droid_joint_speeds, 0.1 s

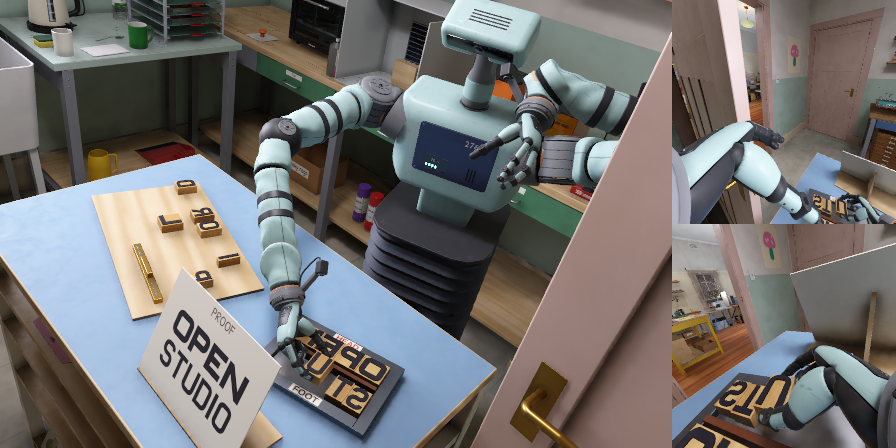R joints 87 38 -100 64 25 4 139, 676 -22 53, 3 82 -57, 100 -4 -1, 30, tips 13 10 104, 12 67 105, 5 38 53. L joints 119 76 -64 130 -142 107 -77, 458 121 412, 52 -51 -69, -76 -64 -10, 81, tips 13 10 103, 18 -89 104, 3 -89 105. Torso joints 237. Base. Camera 1283 205 771, -78 -31 -55, -45 88 15

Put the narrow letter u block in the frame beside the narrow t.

[-0.01, -0.09, 0.00, -0.10, 0.00, 0.01, 0.00, 0.82, 0.000, 0.000, 0.000, 0.000, 0.000, 0.000, 0.000, 0.000, 0.000, 0.00, 0.00, 0.00, 0.00, 0.00, 0.00, 0.00, 0.00, 0.000, 0.000, 0.000, 0.000, 0.000, 0.000, 0.000, 0.000, 0.000, 0.000, 0.000, 0.000, 0.00]
